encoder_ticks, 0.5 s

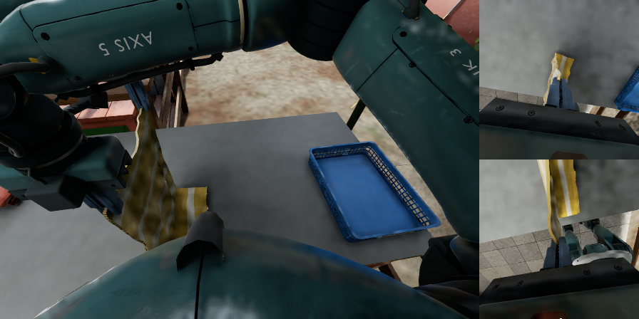R joints 110 -14 -90 92 -70 84 104, 269 164 1157, -1 2 -100, 2 -100 -2, 3. L joints 100 32 -90 81 -82 95 -131, 531 160 1159, 1 -2 -100, 0 -100 2, 3. Torso joints 508. Base. Head -8 50. Camera 106 -11 1431, 64 -9 -77, -14 -99 0
3304,1888,1024,3089,1249,3000,3229,3,3186,2410,1022,2965,1113,3134,563,3,508,0,0,2048,1956,2618

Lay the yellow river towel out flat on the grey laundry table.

3290,1863,1004,3058,1239,2991,3223,0,3171,2421,1015,2962,1102,3122,547,0,508,0,0,2048,1957,2618
